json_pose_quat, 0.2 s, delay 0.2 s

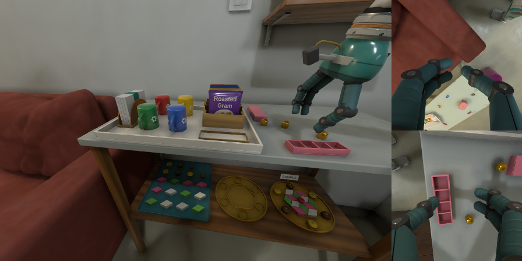R 373 -368 81, 20 2 -98, 91 -38 17, 53, tips 0 -36 146, 12 35 147, -12 35 147. L 419 401 206, 1 0 -100, -97 -24 -1, 13, tips 0 16 146, 12 -14 147, -12 -14 147. Base. Head -18 28. Camera 187 -28 194, 84 -27 -47, -31 -95 0
{"right": {"position": [0.373, -0.368, 0.081], "rotation": [0.045, 0.825, 0.556, 0.089], "gripper": 0.053, "thumb": [0.000, -0.036, 0.146], "index": [0.012, 0.035, 0.147], "middle": [-0.012, 0.035, 0.147]}, "left": {"position": [0.419, 0.401, 0.206], "rotation": [0.005, -0.787, 0.616, -0.003], "gripper": 0.013, "thumb": [0.000, 0.016, 0.146], "index": [0.012, -0.014, 0.147], "middle": [-0.012, -0.014, 0.147]}, "base": [0.000, 0.000, 0.000], "head": [-0.316, 0.489]}

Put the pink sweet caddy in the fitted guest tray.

{"right": {"position": [0.343, -0.382, 0.066], "rotation": [-0.002, 0.833, 0.553, -0.002], "gripper": 0.054}}
